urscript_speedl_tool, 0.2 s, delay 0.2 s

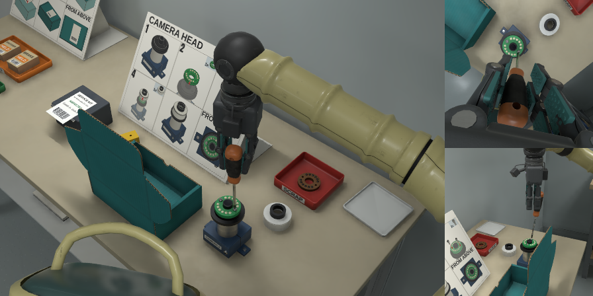R 32 764 758, 0 100 -1, 96 -1 -29, 30. Camera 1832, 0 70 72, 100 -1 0

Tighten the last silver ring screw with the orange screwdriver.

speedl(in_tool([0.002, 0.001, 0.042, 0.00, 0.00, 0.00]), a=5)
rq_move(204)
